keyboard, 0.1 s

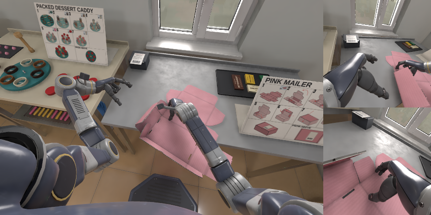R 49 650 402, -24 97 6, 11 -3 99, 67, tips 13 3 124, 24 87 126, 6 84 125, -10 40 66, -21 39 59. L -180 517 422, 73 65 -21, -27 0 -96, 96, tips 15 12 123, 24 -106 124, 6 -106 125, -10 -41 66, -21 -39 59. Base. Head 10 57. Camera 1429, 0 83 55, 100 0 0

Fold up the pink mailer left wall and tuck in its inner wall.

R> a1 w7 q2 x14 thumb 1 1 0 middle 0 1 0 L> x1
